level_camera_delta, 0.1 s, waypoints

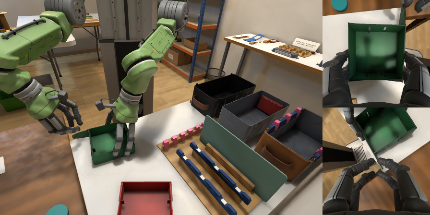R -263 391 399, 39 91 17, -7 22 -97, 5, tips 18 -11 146, 18 10 146, -18 10 147, -18 -10 147. L -125 424 386, -32 94 -13, -41 0 91, 115, tips 18 66 148, 18 -65 147, -18 -67 148, -18 67 148. Base. Camera 455, 3 60 80, 100 -5 0

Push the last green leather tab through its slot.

R500523501499499500501t500500501i500500500m500501500r500500500 L499501500499499502485t500472503i500548500m500528505r500464504 B500500500
